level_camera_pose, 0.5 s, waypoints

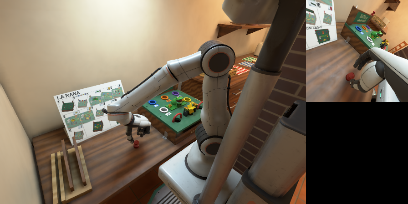R -64 627 638, 0 100 0, 59 0 81, 48, tips 21 32 176, 34 101 178, 9 102 178, -14 57 94, -30 55 84. Base. Camera 705, 3 52 85, 100 -5 0
R484657410500600500559500581048t500500500i500500500m500500500r500500500l500500500 B500500500

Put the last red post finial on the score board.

R484668410500600500559500581048m500501500l500501500
